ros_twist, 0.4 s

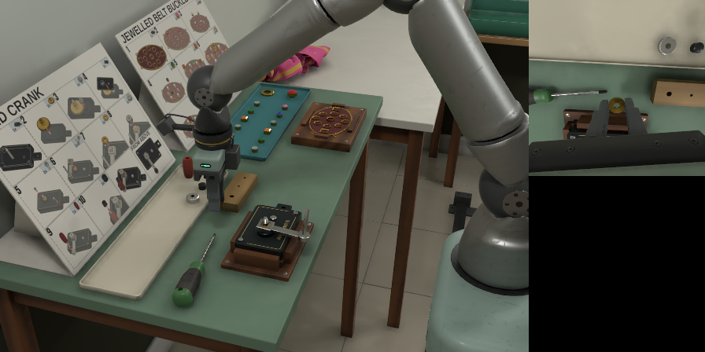R 547 55 70, 0 0 -100, 16 -99 0, 22. Camera 129 976 729, 28 -81 -52, -95 -32 -1

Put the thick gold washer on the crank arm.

twist: {linear: {x: -0.189, y: 0.066, z: 0.068}, angular: {x: 0.00, y: 0.00, z: 0.00}}
gripper: {position: 0.000}
